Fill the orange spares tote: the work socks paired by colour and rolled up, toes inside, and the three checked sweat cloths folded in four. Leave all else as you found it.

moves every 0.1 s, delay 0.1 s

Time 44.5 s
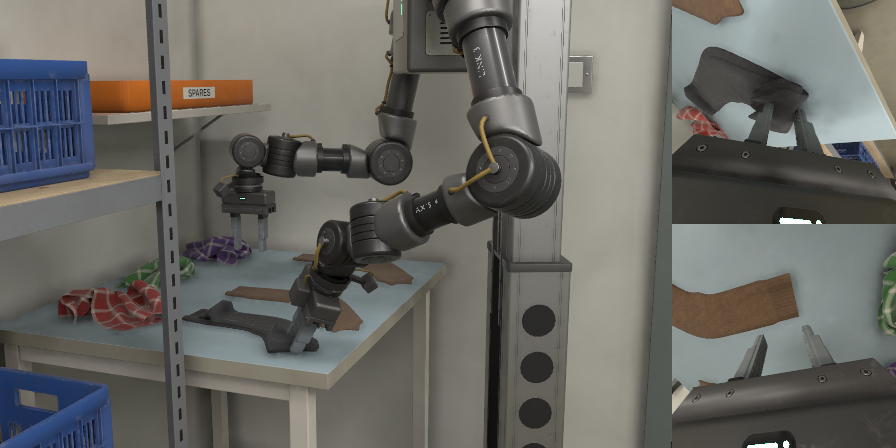C510 R448586669500600500407500538050e525540681 L477606569459585532517542411031e555527508

L500500500500500500497
hold
L500500500500500500497
hold
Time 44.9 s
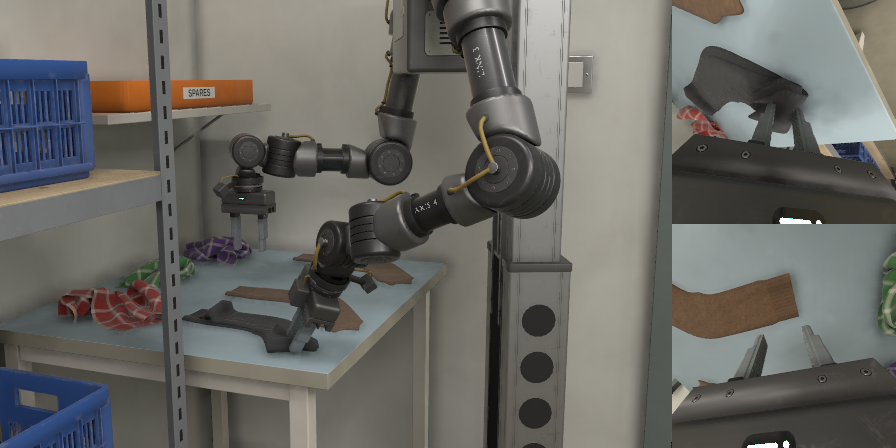C510 R448586669500600500407500538050e525540681 L477606569459585533517542411022e555527508

L500499500500500500497
hold
L500500500500500500497
hold
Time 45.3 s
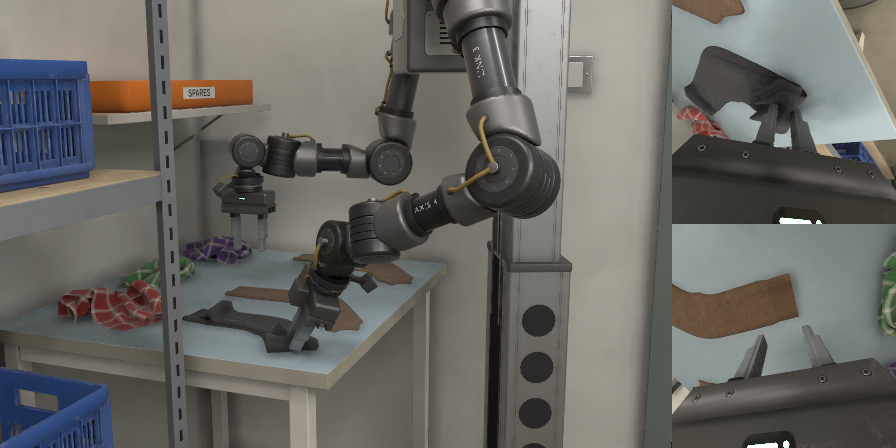C510 R448586669500600500407500538050e525540681 L477606569459585533517542411016e555527508

L500500500500500500497
hold
L500500500500500500497
hold
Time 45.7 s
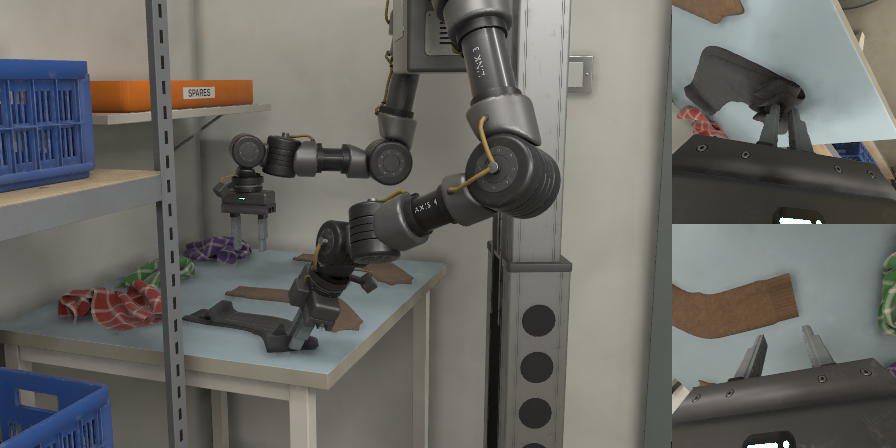C510 R448586669500600500407500538050e525540681 L477606569459585533517542411011e555527508

L500500500500500500497
hold
L500500500500500500497
hold
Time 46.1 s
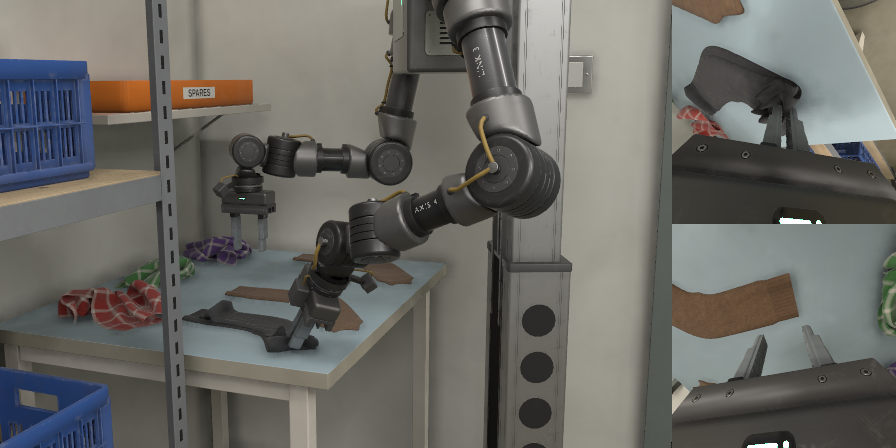C510 R448586669500600500407500538050e525540681 L477606569459585533517542411006e555527508

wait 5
L500501500
hold
hold
hold
L500498501496500500497
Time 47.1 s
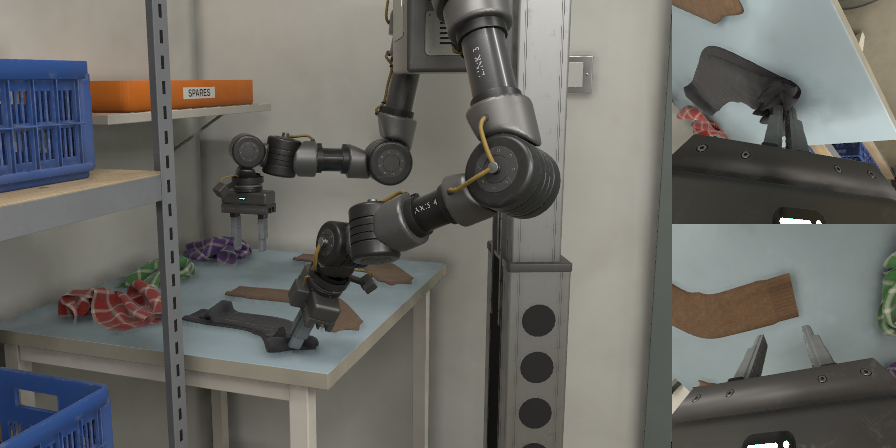C510 R448586669500600500407500538050e525540681 L477606569459585533517542411006e555527508

L500496502492500499500
L500493503487500498500
L499491503484500497500
L499489504482500496504
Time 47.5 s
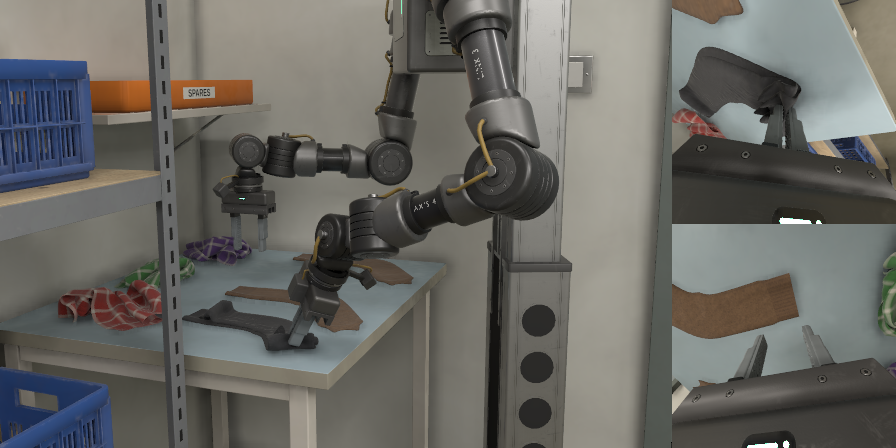C510 R448586669500600500407500538050e525540681 L477604570460589522517531407006e554530511

L499489505482500496500
L499490506481500496500
L499493508481500496500
L500497507481500496500
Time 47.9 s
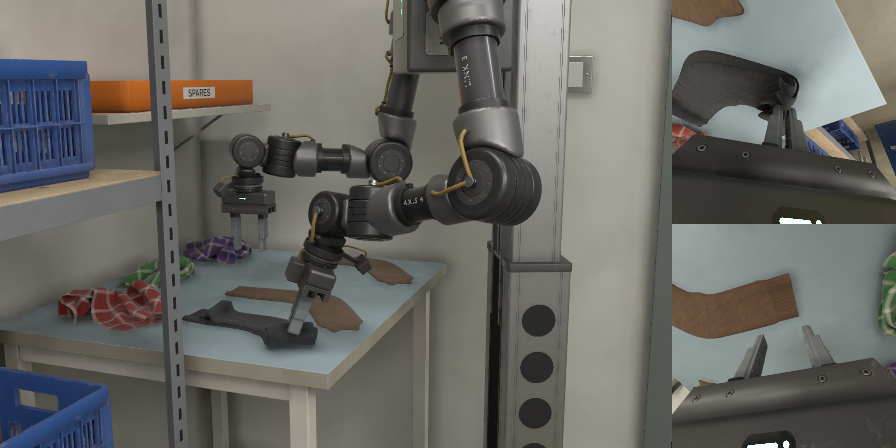C510 R448586670500600500407500538050e525540681 L477600572465594500518507402006e541532515

L499500506481500496500
L499500506481500496500
L499499508482499496500
L499499510481499496500
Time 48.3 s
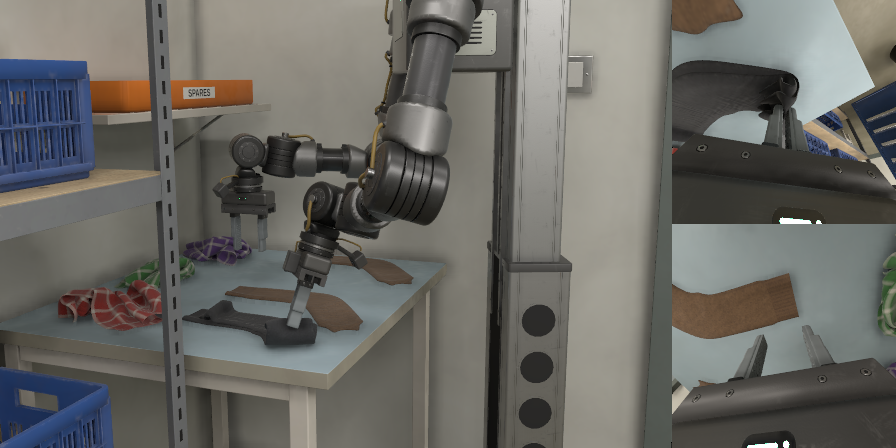C510 R448587669500600500407500538050e525540681 L476600574469592476517481403006e512529520

L499500511481499496500
L498502513481500496500
L497505514482500497500
L497506516482500497500
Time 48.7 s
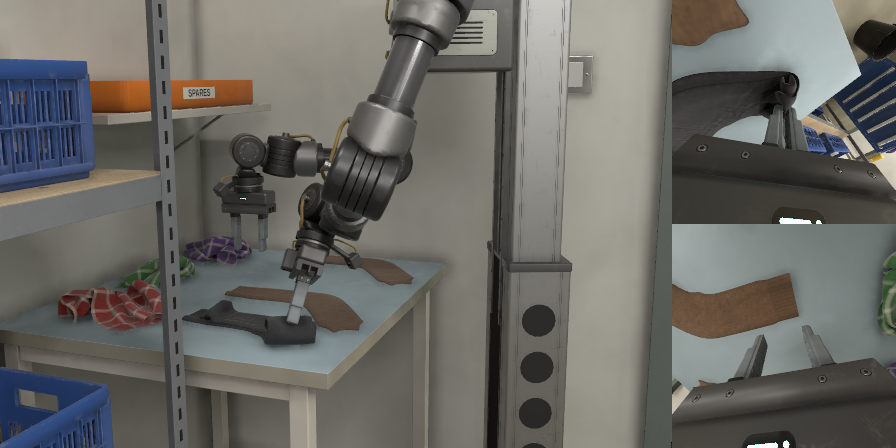C510 R448586669500600500407500538050e525540681 L475600579474585453516456412006e503531536

L497506516482500497500
L498504514485500497500
L499503510489500497500
L499502506493500498500
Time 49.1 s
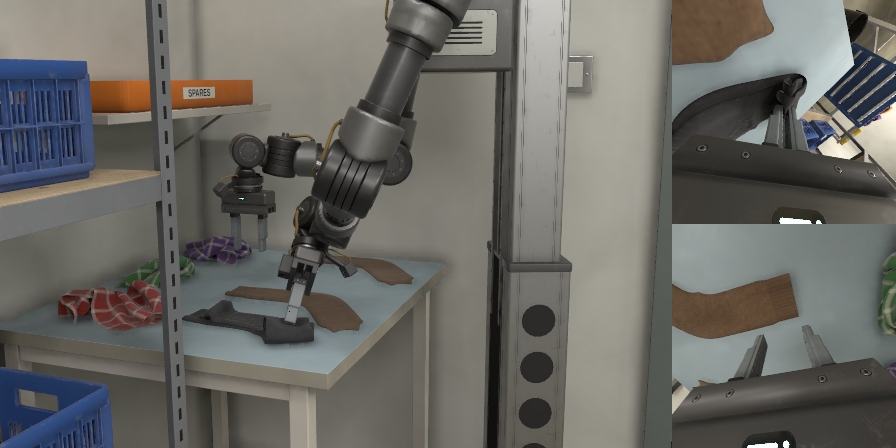C510 R448586670500600500407500538050e525540681 L474602584477573436515437424006e501533552

L500502503496500499500
L500501501
hold
hold
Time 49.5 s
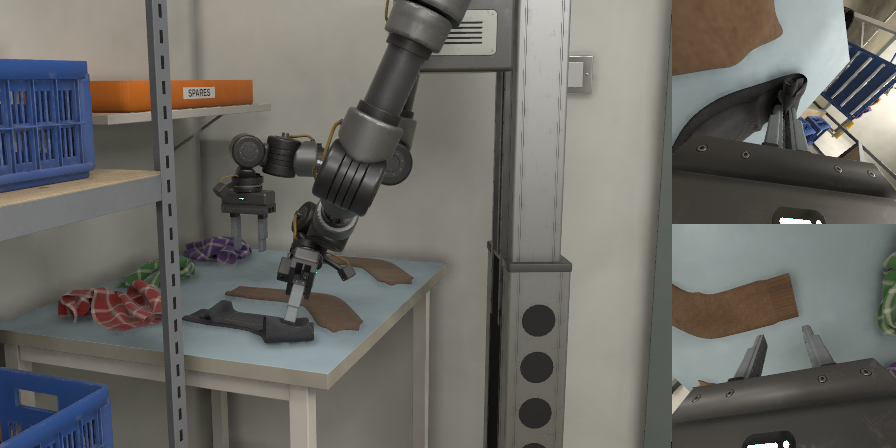C510 R448586669500600500407500538050e525540681 L474603586478570432514433427006e502533555

hold
hold
L500499500500500500514
L500498500
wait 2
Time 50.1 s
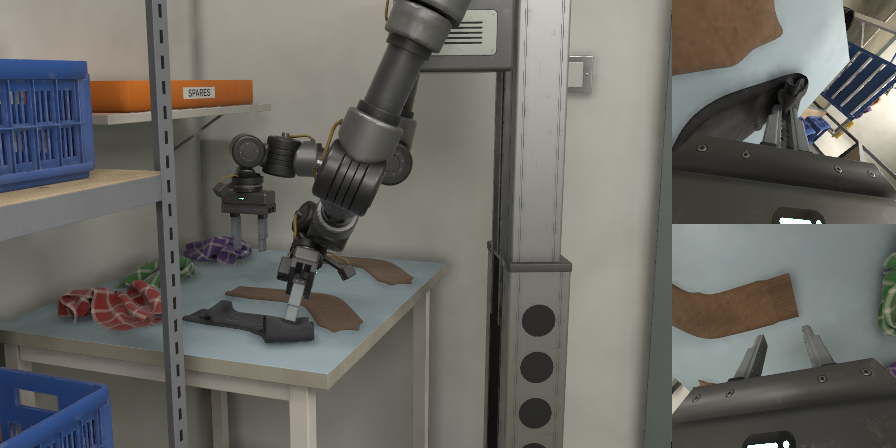C510 R448586669500600500407500538050e525540681 L474602586478570432514433427020e501533555

hold
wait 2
L499496504502500500500
L499492507505500501500
L498487511509500502500
